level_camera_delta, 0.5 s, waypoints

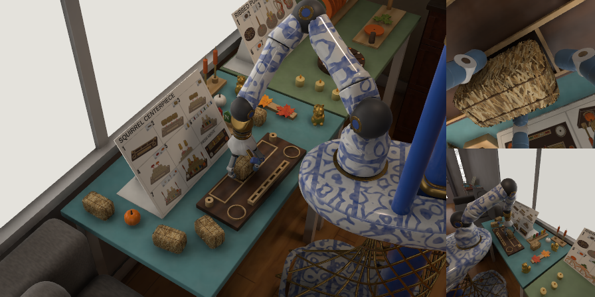R 53 1265 1218, 1 100 2, -99 0 12, 73, tips 0 -45 146, 39 22 146, -39 22 146. Base. Camera 1320, 0 70 72, 100 1 0

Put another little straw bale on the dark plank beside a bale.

R497464496500500500505t500497500i501501500m498502500
